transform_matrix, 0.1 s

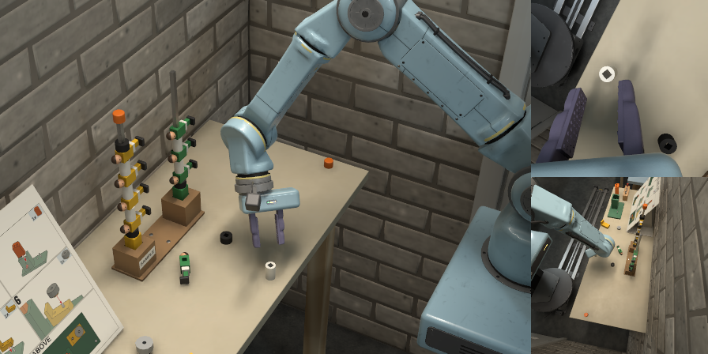R 505 170 80, -34 40 -85, 76 66 1, 33. Camera -48 1194 1150, 37 -69 -62, -88 -47 1
matrix: -0.563 0.755 -0.336 0.505 0.639 0.655 0.404 0.170 0.525 0.013 -0.851 0.080; gripper: 0.033

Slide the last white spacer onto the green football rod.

matrix: -0.573 0.740 -0.351 0.498 0.626 0.672 0.396 0.174 0.529 0.007 -0.849 0.064
